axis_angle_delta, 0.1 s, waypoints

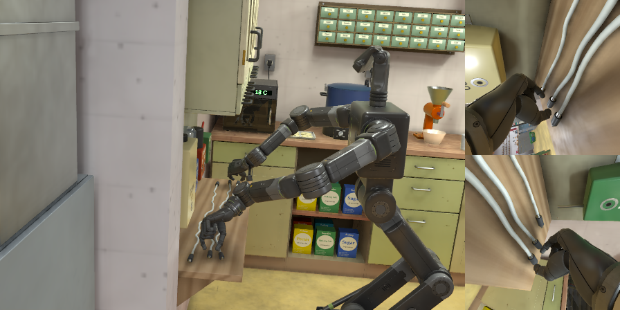R 530 -430 33, -10 -67 -73, 99 -15 0, 16, tips 15 25 124, 15 68 125, 7 44 69, -10 41 61, -22 40 55. L 579 359 33, -2 68 -74, -100 -3 -1, 15, tips 15 -25 124, 15 -69 125, 7 -43 69, -10 -41 61, -21 -40 55. Base. Camera 458 2012 794, 4 -97 -25, -100 -6 6

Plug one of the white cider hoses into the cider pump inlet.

right position: 3.1 1.2 1.5; rotation: 0.00 0.02 1.00 4.9; gripper: 1.6; thumb: 0.0 0.0 -0.1; index: 0.0 0.0 0.0; middle: 0.0 0.0 0.3; ring: 0.0 -0.1 0.5; little: 0.1 -0.1 0.3
left position: -2.9 -0.8 1.5; rotation: 0.02 0.07 1.00 3.3; gripper: 1.6; thumb: 0.0 0.0 0.0; index: 0.0 0.0 0.0; middle: 0.0 0.0 0.4; ring: 0.0 0.0 0.2; little: 0.0 0.1 0.5
base: 0.0 0.0 0.0
